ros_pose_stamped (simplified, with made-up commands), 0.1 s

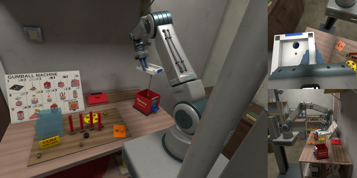R 564 -102 344, -45 -20 -87, -41 91 0, 21. Base. Camera -167 377 615, 78 -43 -45, -44 -89 9
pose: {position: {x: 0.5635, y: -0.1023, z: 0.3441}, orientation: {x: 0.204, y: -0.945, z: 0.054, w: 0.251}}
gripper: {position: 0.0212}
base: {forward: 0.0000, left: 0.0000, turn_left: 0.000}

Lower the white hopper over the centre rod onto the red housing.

pose: {position: {x: 0.5454, y: -0.0954, z: 0.3280}, orientation: {x: 0.154, y: -0.954, z: 0.041, w: 0.253}}
gripper: {position: 0.0000}
